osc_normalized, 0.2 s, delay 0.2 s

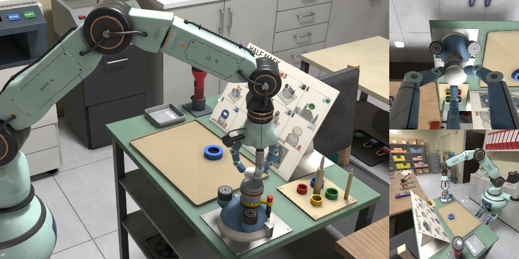R 486 -310 170, 0 -1 -100, 49 87 -1, 41, tips 0 -27 146, 27 15 147, -24 14 147. Base. Camera -190 -1086 896, 46 72 -52, 85 -52 3

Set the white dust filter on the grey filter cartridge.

[0.003, 0.000, -0.055, 0.000, 0.000, 0.000, 0.62, 0.000, 0.000, 0.000, 0.000, 0.000, 0.000, 0.000, 0.000, 0.000, 0.000, 0.000, 0.000]
